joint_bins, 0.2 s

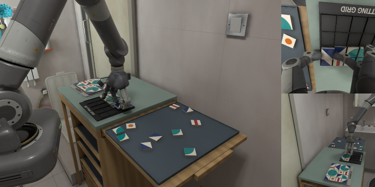R joints -22 29 25 114 -26 46 -66, 410 348 883, -2 4 -100, -33 94 5, 32, tips 0 -30 158, 30 113 166, 0 25 160, -30 113 166. Torso joints 725. Base. Camera 285 -550 1341, 23 88 -41, 96 -27 -3

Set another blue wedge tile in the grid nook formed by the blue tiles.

127 129 128 128 128 127 129 28 128 128 128 128 128 128 128 128 128 128 128 128 128 128 128 128
